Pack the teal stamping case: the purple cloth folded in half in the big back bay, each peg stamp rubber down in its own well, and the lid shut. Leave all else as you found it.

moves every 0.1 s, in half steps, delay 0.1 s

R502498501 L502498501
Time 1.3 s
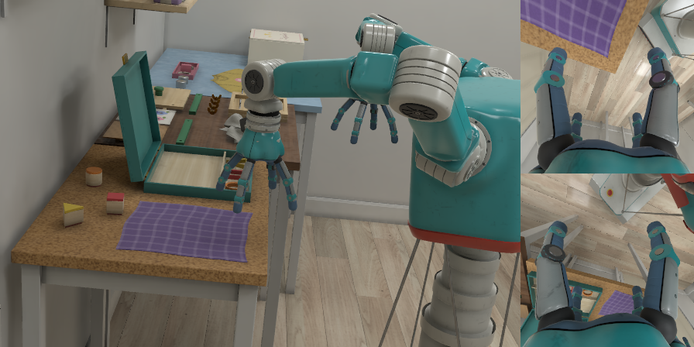C519 R569616659500600500458500409126t500427623i572500623m500572623r428500623e582570730 L509624562500600500542500591126t500573623i573500623m500427623r427500623e567557520

B500500503
B500500512
L501496498 B500500525
R503496497 L504496495 B500501538
B500502548
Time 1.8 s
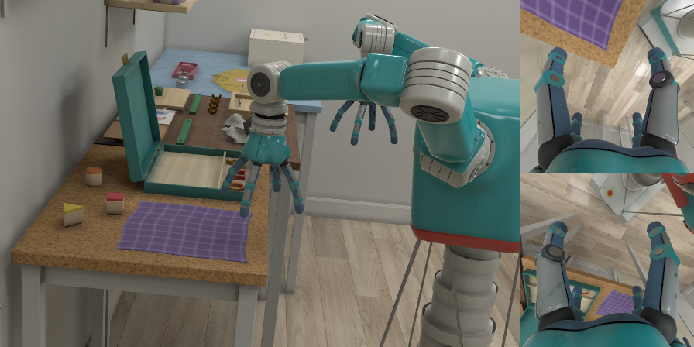C519 R568616656500600500463500407126t500427623i572500623m500572623r428500623e576571727 L514624554500600500536500593126t500573623i573500623m500427623r427500623e574557517

R499498498 B500503556
B500504565
L502498499 B501506571
B501509573
B500511573
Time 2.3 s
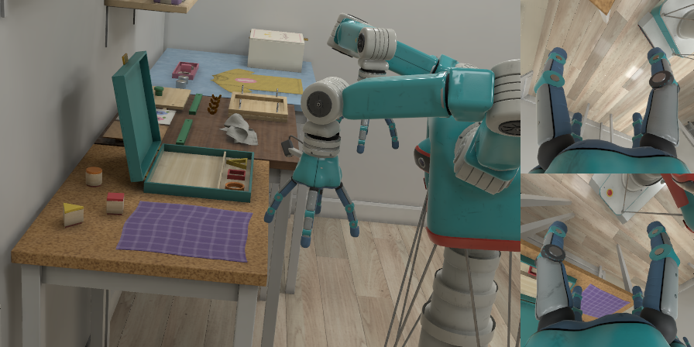C519 R565616640500600500487500401126t500427623i572500623m500572623r428500623e556570711 L538624529500600500512500599126t500573623i573500623m500427623r427500623e606556507

L500498500 B499513572
B499516570
B499518568
R501498498 B499520563
B499523554
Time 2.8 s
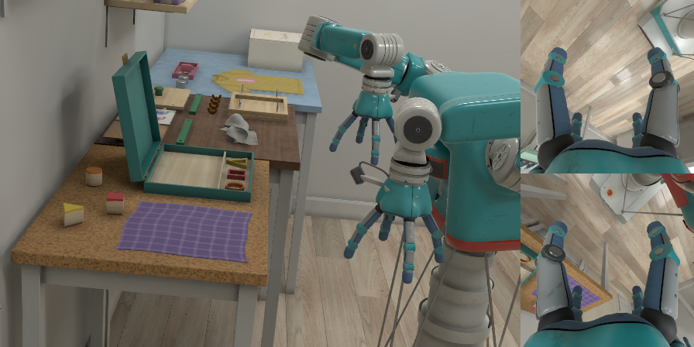C519 R566616623500600500514500401126t500427623i572500623m500572623r428500623e539571690 L570624509500600500486500599126t500573623i573500623m500427623r427500623e640556506

B499525548
B500526540
L500498500 B501528531
L498498499 B501529519
R499498502
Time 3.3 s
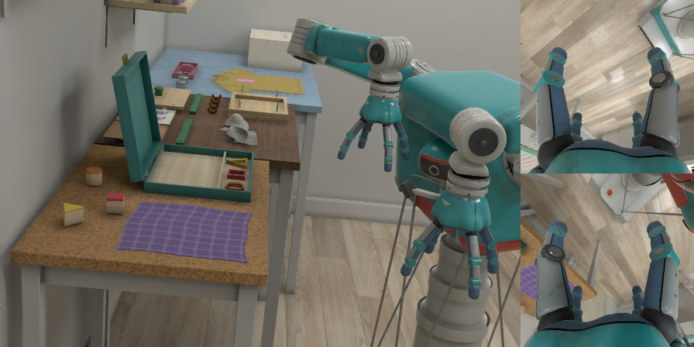C519 R569616617500600500525500403126t500427623i572500623m500572623r428500623e534570680 L584625504500600500475500597126t500573623i573500623m500427623r427500623e656556509

hold
hold
hold
L501496502
hold
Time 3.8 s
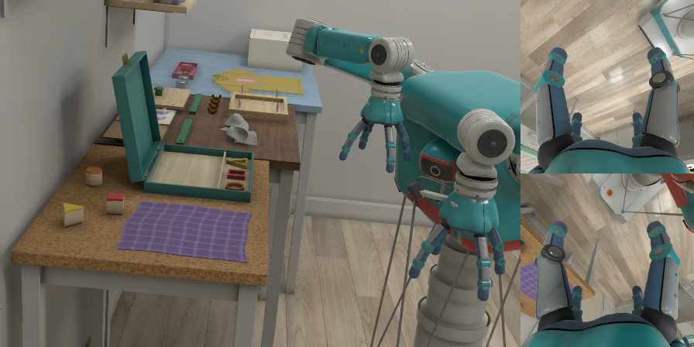C519 R569616616500600500526500404126t500427623i572500623m500572623r428500623e534570678 L587624503500600500473500596126t500573623i573500623m500427623r427500623e658556509

hold
hold
hold
Le502508494 B500500500
Le506524485
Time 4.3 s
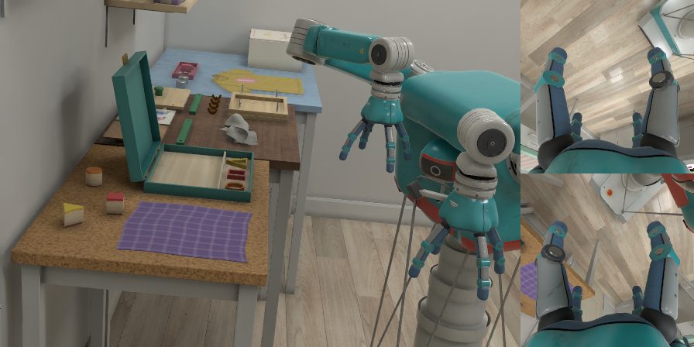C519 R569616616500600500527500404126t500427623i572500623m500572623r428500623e534570678 L588624503500600500472500596126t500573623i573500623m500427623r427500623e659557509

L508496500e507532481
R498498501 L494498500e501542475
R495500503500502500500 L489500503e496540476
L501498502e498526485
L510496501e504514493
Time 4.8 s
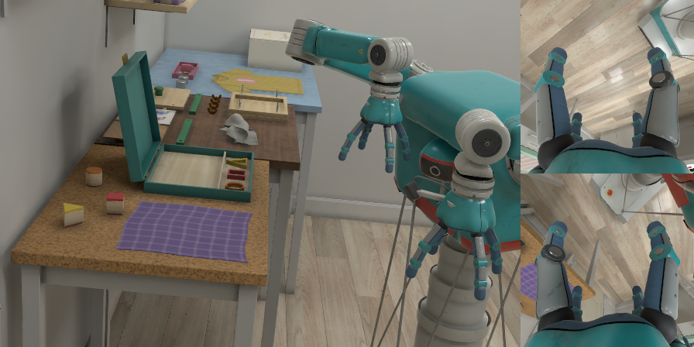C519 R569616616500600500526500403126t500427623i572500623m500572623r428500623e534570679 L586624503500600500473500596126t500573623i573500623m500427623r427500623e659566504

R501498498500498500500 L506496500e505510495
R501498498 L502498499e503508497
L504498499e503510497
Le501510496
hold
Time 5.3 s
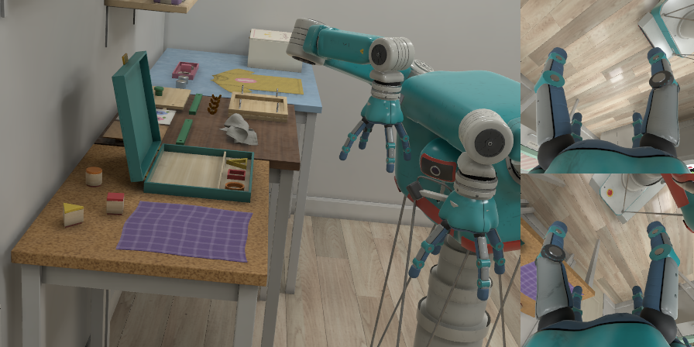C519 R569616616500600500527500404126t500427623i572500623m500572623r428500623e534571678 L587624503500600500473500596126t500573623i573500623m500427623r427500623e659569503

Le499508496
hold
hold
Le499510496
R496500501t500507500i493500500m500493500r507500500 L495500505500502500500t500492500i492500500m500508500r508500500
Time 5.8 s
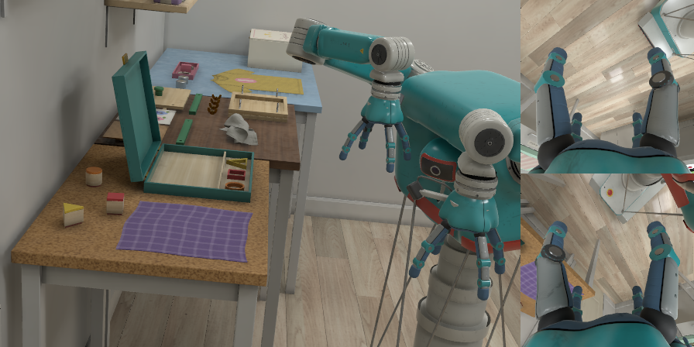C519 R569616616500600500527500404126t500427623i572500623m500572623r428500623e534570678 L587624503500600500473500596126t500573623i573500623m500427623r427500623e659570502

R485504500500496500500t500512500i488500500m500488500r512500500 L481502517500508500500t500488500i488500500m500512500r512500500
R471510500501494498500t500511500i489500500m500489500r511500500 L464506533501514498500t500489500i489500500m500511500r511500500
R454516500499490498500t500509499i490500499m500490499r510500499 L440508550501520498500t500491499i489500499m500511499r511500499
R441520502499488498500t500506500i490500500m500490500r510500500 L425512562501526498500t500494500i489500500m500511500r511500500
R435522503500486500500t500505500i489500500m500489500r511500500 L416514570502530501500t500495500i489500500m500511500r511500500
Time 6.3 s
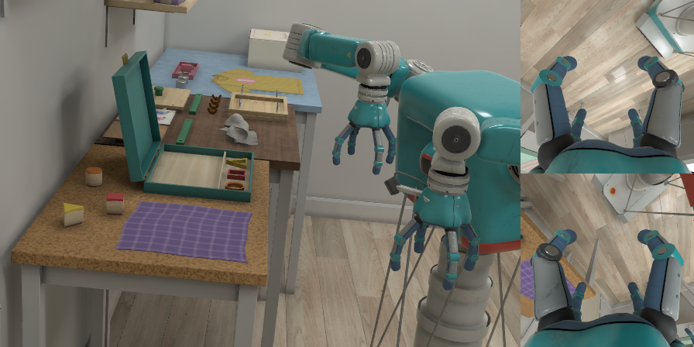C519 R560619616501600499533499406101t500442623i557500623m500557623r443500623e531575682 L575627513502600500488500599100t500558623i556500623m500444623r444500623e645574498

R433524502500486500500t500505500i488500500m500488500r512500500 L412516577502530501500t500495500i488500500m500512500r512500500
R433524502499486498500t500506500i491500500m500491500r509500500 L414516578501530498500t500494500i495500500m500505500r505500500e384522507
R431524501499484498500t500508500i496500500m500496500r504500500 L412514577501532498500t500492500i495500500m500505500r505500500e384512520
R432524500498484499500t500508500i497500500m500497500r503500500 L413514575502532499500t500491500i497500500m500503500r503500500e388512529
R434524500500486500500t500499500i495500499m500495499r505500499 L414516576502532499500t500500501i494500500m500506500r506500500e390518538
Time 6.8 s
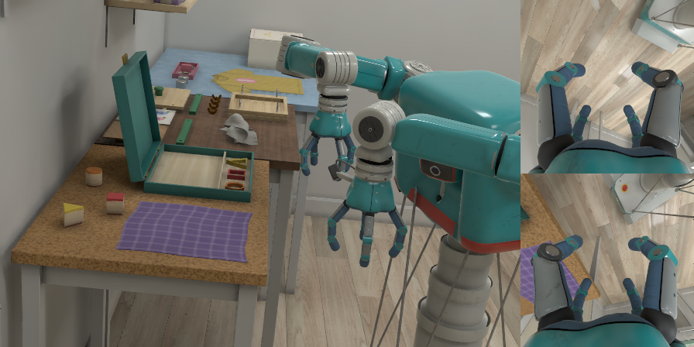C519 R541627617503600499546498411081t500452623i546500623m500546623r454500623e528583688 L550632534504600501517498598080t500548623i546500623m500454623r454500623e613580501

R433524502501486498500t500509499i479500496m500479496r521500496 L413516575502532501500t500491499i479500496m500521496r521500496
R433524502499484498500t500503500i499500500m500499500r501500500 L412514577500532500500t500498500i499500500m500501500r501500500
R431526501498484499500t500501500i502500501m500502501r498500501 L414516578501532498500t500490498i489500498m500511498r511500498
R434524500500486500500t500499500i510500501m500510501r490500501 L414514576502530499500t500501500i510500501m500490501r490500501
R434524500500486500500 L413516575502530501500
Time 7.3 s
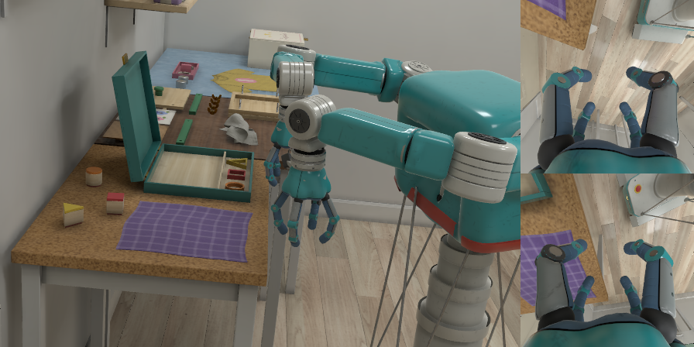C519 R520635617505600500559497419074t500455623i542500623m500542623r458500623e527588688 L524637556506600501548496588065t500541623i537500622m500463622r463500622e586586517

R433524502498484499500t500501500i503500500m500503500r497500500 L412516577502532501500i509500501m500491501r491500501
R433524502498484499500t500501500 L414514578502532499500
R440522500501486498500 L423514568500528500500
R450516501500490500500 L439510556500522500500
R465510500500492500500 L456506540502516501500
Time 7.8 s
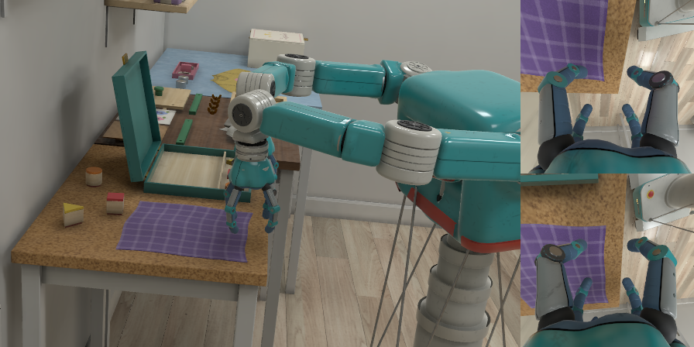C519 R505641617507600500568495427075t500456623i544500623m500544623r456500623e528593684 L504641573508600500567495574074t500544623i544500623m500456623r456500623e567590544

R479504500 L472502527501512502500
R490502499500498500500 L484502514499506502500
hold
L499496502500500500500
hold
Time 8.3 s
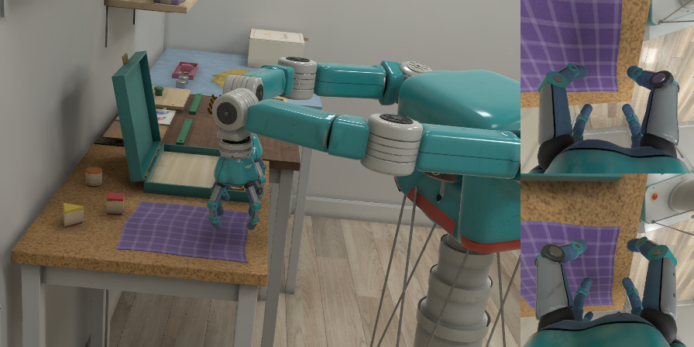C519 R501642617507600500570495428075t500456623i544500623m500544623r456500623e528593683 L500642577507600500571495570074t500544623i544500623m500456623r456500623e564590552

hold
hold
R502496501
R502494501 L504494499
R502492501
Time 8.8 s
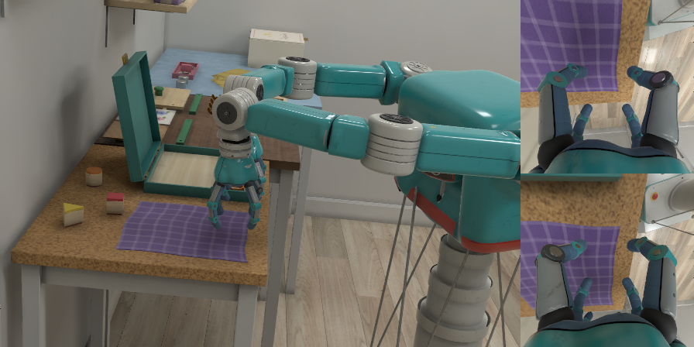C519 R501642617507600500569495428075t500456623i544500623m500544623r456500623e528593683 L500642577507600500571495570074t500544623i544500623m500456623r456500623e564590552

hold
hold
R502498501
R502500501 L502498501
R502516501 L502516501
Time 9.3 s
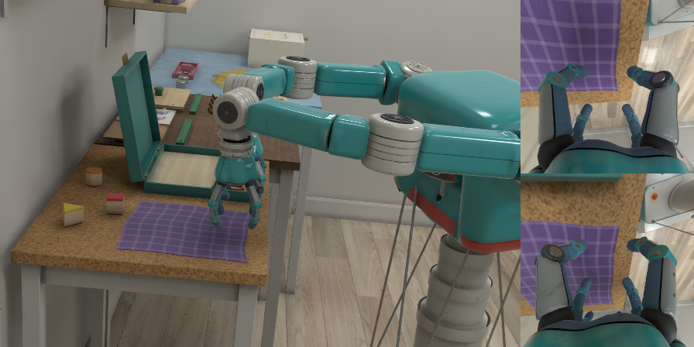C519 R501642617507600500569495428075t500456623i544500623m500544623r456500623e528593683 L500642577507600500571495570074t500544623i544500623m500456623r456500623e564590551

R500534500e501512504 L502538501
R500540500 L502544501
R499534502 L502538501
R502528501 L502528501
R502522501 L502524501
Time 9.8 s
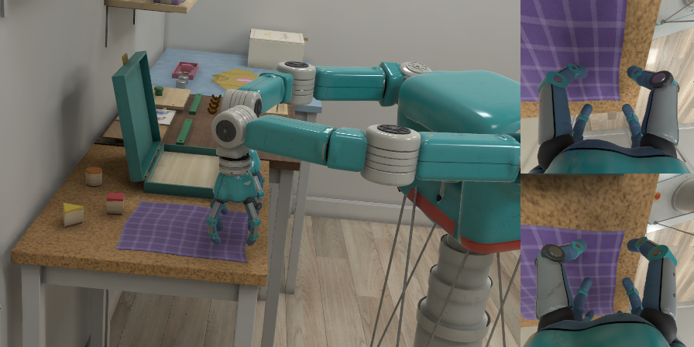C519 R501651617507600500569495428075t500456623i544500623m500544623r456500623e528597683 L500652577507600500571495570074t500544623i544500623m500456623r456500623e564596551

R502518501 L501520498
R502516501 L502518501
R502510501 L502510501
hold
hold
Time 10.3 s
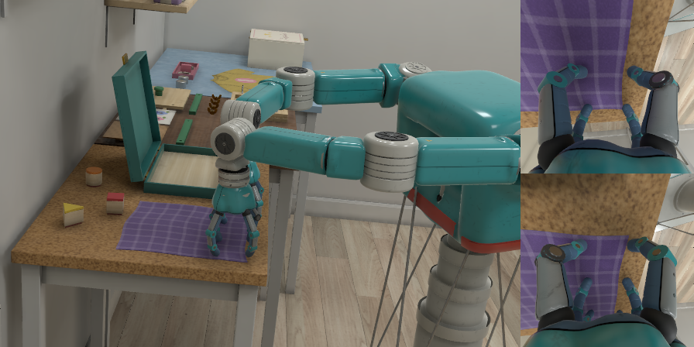C519 R501655617507600500569495428075t500456623i544500623m500544623r456500623e528600683 L500656577507600500571495570074t500544623i544500623m500456623r456500623e564598551

hold
R500498500 L502498501
R502500501 L502500501
R502500501 L502502501
hold
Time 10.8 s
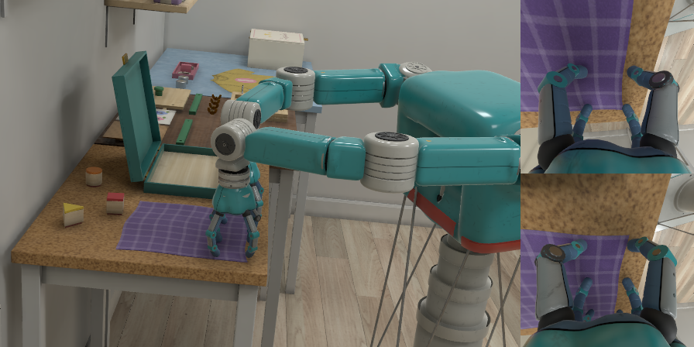C519 R501655617507600500569495428075t500456623i544500623m500544623r456500623e528600683 L500657577507600500571495570074t500544623i544500623m500456623r456500623e564598551

L502500501
hold
R502500501r499500500
hold
hold
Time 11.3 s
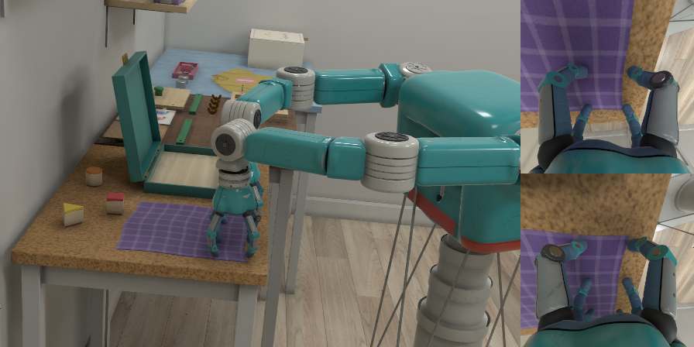C519 R501655617507600500569495428075t500456623i544500623m500544623r456500623e528600683 L500657577507600500571495570074t500544623i544500623m500456623r456500623e564598551

R510500501500498500500 L511500499
R520500502r499500501 L521500498m500499501
R529500500 L528500497
R531500500 L530500498
R529500500r503500500 L530500498m500502500
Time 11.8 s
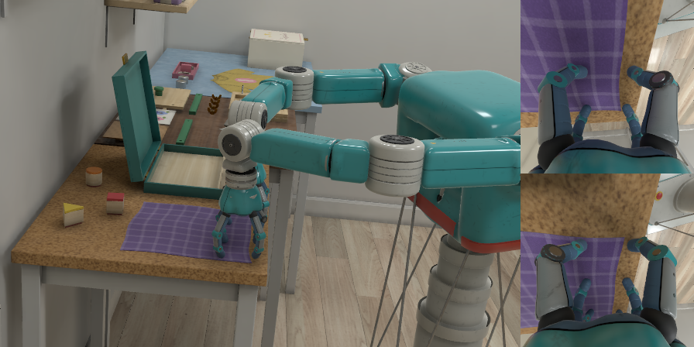C519 R506655618506600500570496429075t500456623i544500623m500544623r452500623e527600685 L506657577506600500572496570078t500544623i544500623m500453624r456500623e566598545

R529500500 L531502500m500504500
R531500500r506500500 L531500500
R531500500r506500500 L532500498m500505500
R529500500r506500500 L532500498m500506500
R529500502r507500500 L531500500
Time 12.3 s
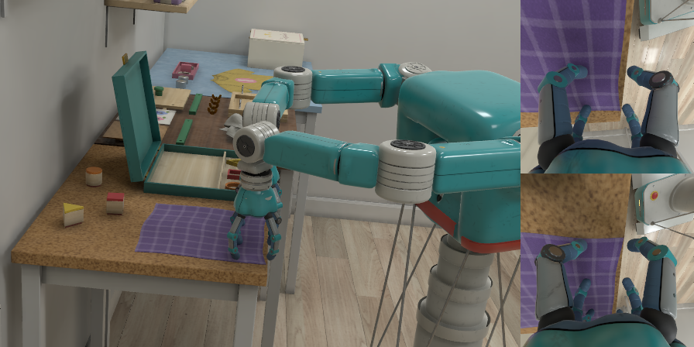C519 R513655617506600500570496429075t500456623i544500623m500544623r453500623e527600687 L513657576506600500572495570076t500544623i544500623m500454623r456500623e570597537

R529500502 L529500500m500505500
R529500502r507500500 L529500500m500505500
R520500502 L521500500
R510500501
Rr506500500
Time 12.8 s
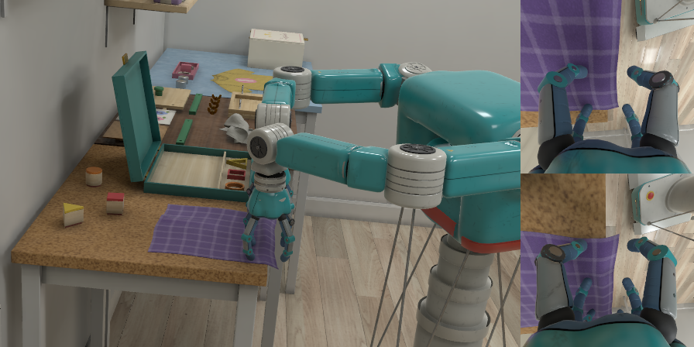C519 R517655617506600500570496429075t500456623i544500623m500544623r455500623e527601689 L517657576507600500572495570074t500544623i544500623m500457623r456500623e572597533

hold
Lm500502500
hold
Rr506500499
R504498501 L504500501500500500500
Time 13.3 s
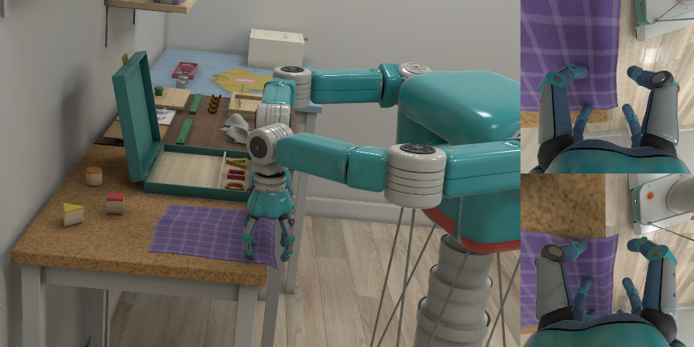C519 R517655617506600500570495429075t500456623i544500623m500544623r456500623e527601688 L517657576507600500571495570073t500544623i544500623m500457623r456500623e572597533

R506496502501500502500 L506496502499498504500m500501500
R508494500502500509500r502500500 L508494500499498510500
R515496500500500521500r497500501 L513498497500500523500
R519502499499500533500r495500501 L517504499499500533500m500499500
R518506501500500537500 L517508499500500537500
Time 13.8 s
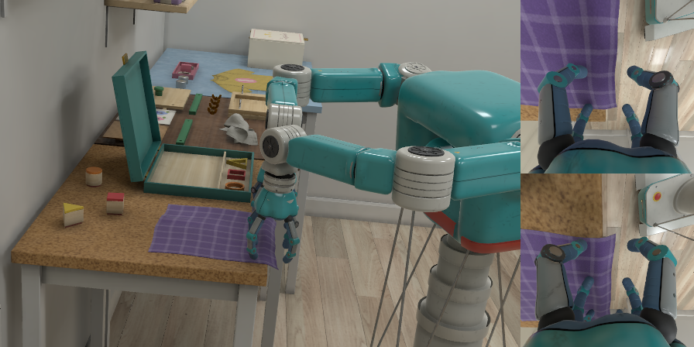C519 R520656617491600500570506429075t500456623i544500623m500544623r459500623e526599689 L520657576491600499571507570073t500544623i544500623m500457623r456500623e576596526

R516510500500500537500 L515510500500500537500
R515512500500500537500 L513512499499500539500m500499500
R510512501500500537500 L511512499499500539500
R506512502500500537500 L504512499502500538500m500499500
R504512501500500537500 L500512500500500537500
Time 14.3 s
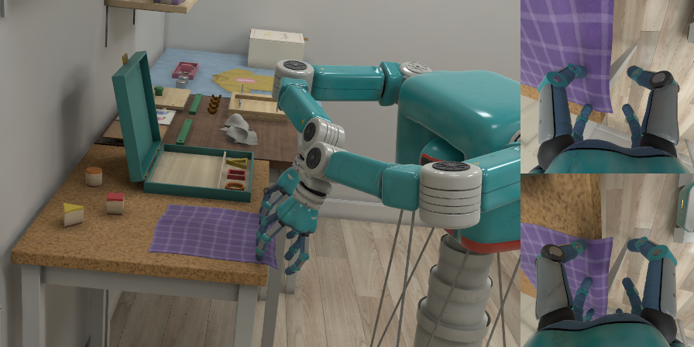C519 R521659617457590501563530429075t500456623i544500623m500544623r456500623e527597686 L522661576457590500564531570074t500544623i544500623m500456623r456500623e585600517

R500512500500500537500 L498512499500500537500
R500510500501500534500 L498512499499500533500
R500508500501500525500 L499510498499500525500
R500506500500500516500 L499508498500500516500
R499504502 L499504498500498508500
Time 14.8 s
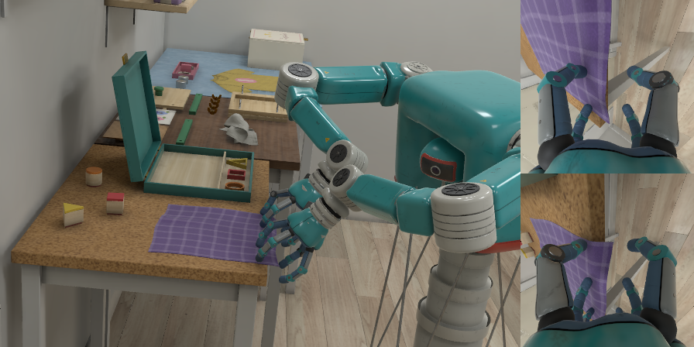C519 R521661617434575501553546429075t500456623i544500623m500544623r456500623e529598680 L521663577434575501554546570074t500544623i544500623m500456623r456500623e589607514

hold
L500502500
hold
Rt500505500i495500500m500495500r505500500 L500500500t500495500i495500500m500505500r505500500
R499498502e501492498 L501496498
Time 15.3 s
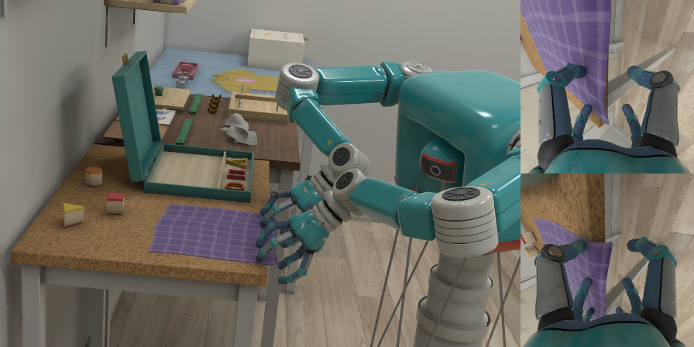C519 R521662617434575500552547429073t500456623i542500623m500542623r456500623e529599680 L521663577433574501553547571072t500542623i544500623m500456623r458500623e589607514

R499496502i495500500m500495500 L501494498t500495500r505500500
R500494500t500505500i495500500m500495500r505500500 L498494499t500495500i495500500m500505500r505500500
R500494500t500505500i495500500m500495500r505500500 L498494501t500495500i495500500m500505500r505500500
R498494499500500500500t500505500i495500500m500495500r505500500 L498494501t500495500i495500500m500505500r505500500
R498494501t500505500i495500500m500495500r505500500 L498494499t500495500i495500500m500505500r505500500
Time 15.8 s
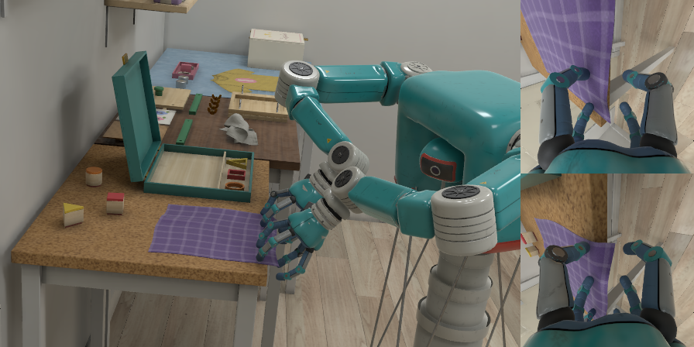C519 R520661617434575501552547429061t500461623i536500623m500536623r462500624e529597680 L520662576434575500553547571060t500535623i539500623m500462623r464500623e589607514

R498496501t500505500i495500500m500495500r506500500 L496494499t500495500i495500500m500505500r505500500
R498496501t500505500i495500500m500495500r506500500 Lt500495500i495500500m500505500r505500500
R498494499t500506500i495500500m500495500r506500500 L498494501t500495500i495500500m500505500r505500500
R498494499t500506500i495500500m500495500r506500500 L498494501t500495500i495500500m500505500r505500500
R498494501t500506500i495500500m500495500r506500500 L498494501t500495500i495500500m500505500r505500500
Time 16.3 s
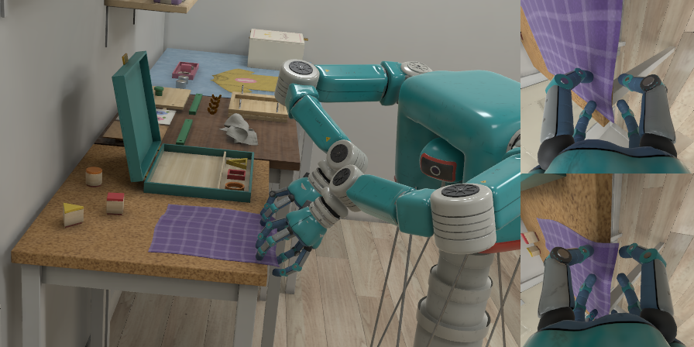C519 R519660617434575501552547429048t500468624i529500623m500529623r468500624e529596680 L519661576434575500553547571046t500528623i533500623m500468623r471500623e589606514

R498496501t500506500i495500500m500495500r506500500 L498494501t500495500i495500500m500505500r505500500
R498496499t500506500i495500500m500495500r506500500 L498494499t500495500i495500500m500505500r505500500
R498494499501500498500t500506499i495500500m500495500r507500499 L498492499501500498500t500495500i495500500m500505500r505500500
R498490501501500490500t500506499i495500500m500495500r507500499 L498488499499500489500t500495500i495500500m500505500r505500500
R498486501501500482500t500506500i495500500m500495500r507500499 L499486502499500481500t500495500i495500500m500505500r505500500
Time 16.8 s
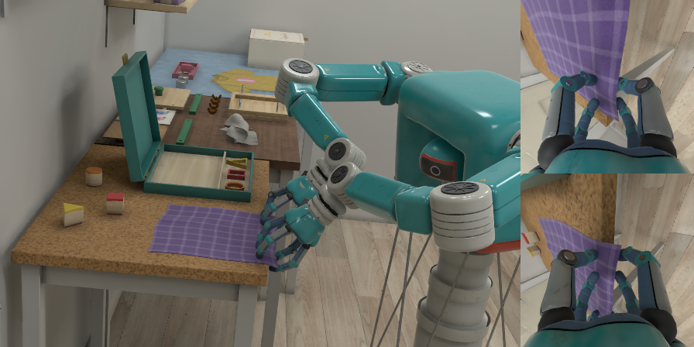C519 R519659617436577501554545429033t500476623i523500623m500523623r475500624e529595681 L518660576436577500555545570032t500520623i526500623m500475623r478500623e588604515

R498482499500500477500t500505500i495500500m500495500r506500500 L499482502500500477500t500495500i495500500m500505500r505500500
R498482499499500475500t500505500i495500500m500495500r505500500 L500482500501500475500t500495500i495500500m500505500r505500500
R498484501499500475500t500505500i495500500m500495500r505500500 L498482501501502475500t500495500i494500500m500505500r505500500
R496486501501500475500t500505500i494500500m500494500r506500500 L497486503501502475500t500495500i494500500m500505500r505500500
R496488499501500475500t500505500i494500500m500494500r506500500 L498490501499500473500t500495500i494500500m500505500r506500500
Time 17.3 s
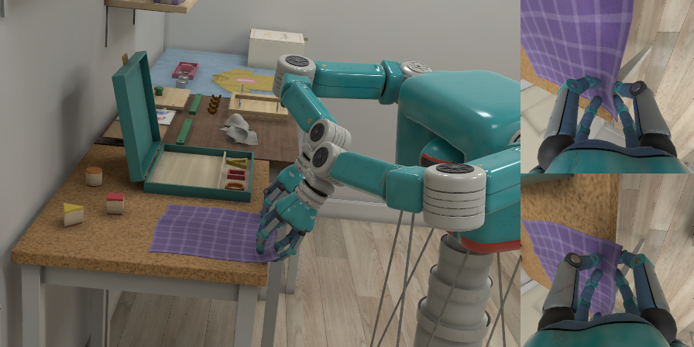C519 R518656618456590501563532429018t500484623i516500623m500516624r483500623e527594686 L518657576455589501564532570018t500513623i519500624m500481623r484500623e584598518

R496492499499500475500t500505500i494500500m500494500r506500500 L496492501499500473500t500495500i494500500m500505500r506500500
R493494502499500475500t500505500i494500500m500494500r506500500 L496492501501500475500t500495500i494500500m500506500r506500500
R493492502501500475500t500505500i494500500m500494500r506500500 L496492501501500475500t500495500i494500500m500506500r506500500
R496492499500500477500t500505500i494500500m500494500r506500500 L496492501501500475500t500495500i494500500m500506500r506500500
R496494499500500479500t500505500i493500499m500493499r506500499 L495492503500500479500t500494499i494500499m500506499r507500499
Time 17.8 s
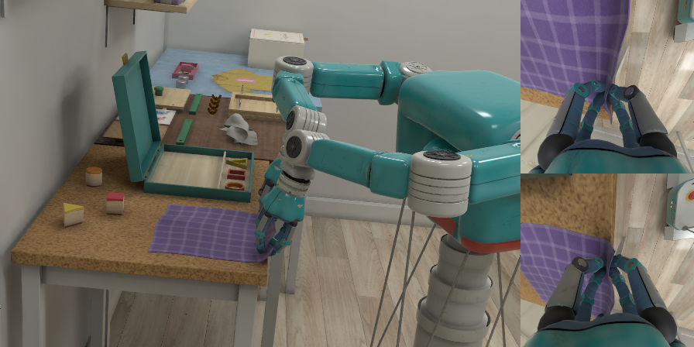C519 R517654617478598501569516429005t500490624i509500624m500509624r490500624e526596689 L517656576478598500570515570005t500507624i512500624m500488624r491500624e578596524

R496496501499500487500t500506499i491500501m500491501r508500499 L498496501499500489500t500493499i492500499m500506500r509500501
Rt500507499i490500500m500490500r510500501 Li491500498m500507499r509500500
Rt500508498m500494498r510500500 L502498501500500500500t500496498i496500498m500508499r509500499
Rt500506497i490500496m500491495r512500496 Lm500511500
Rt500510494i483500492m500482492r517500492 Lm500511499
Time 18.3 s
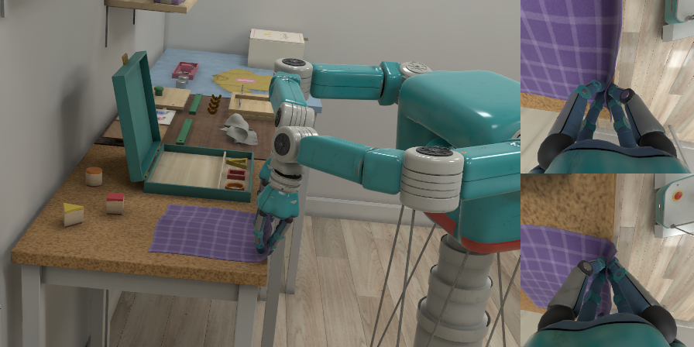C519 R516654618484599500569512429003t500492626i508500628m500509628r492500628e526596689 L516656576483599500570512570003t500507626i512500626m500490627r493500628e577595526

Rt500514492i477500489m500477489r522500489 L500496500t500490495i488500495m500510493r512500494
Rt500515492i475500487m500475488r523500488 Lt500487493i483500492m500515488r518500490
Lt500484491i479500489m500520485r523500487
Lm500520487
Lm500519488r521500489
